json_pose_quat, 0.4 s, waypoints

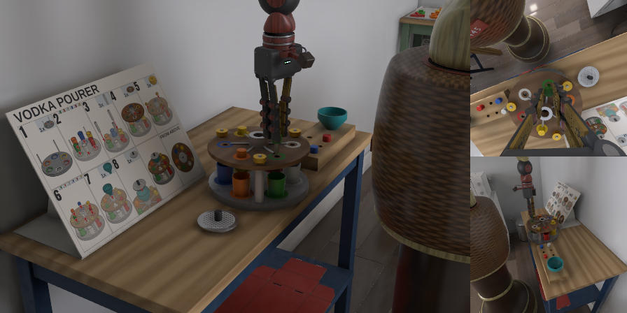R 394 70 991, -1 0 -100, 47 88 -1, 19. Camera 37 1176 1448, 35 -84 -41, -93 -38 -1
{"arm": {"position": [0.394, 0.070, 0.991], "rotation": [0.005, -0.241, -0.970, 0.001], "gripper": 0.019}}

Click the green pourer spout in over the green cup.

{"arm": {"position": [0.394, 0.070, 0.966], "gripper": 0.010}}
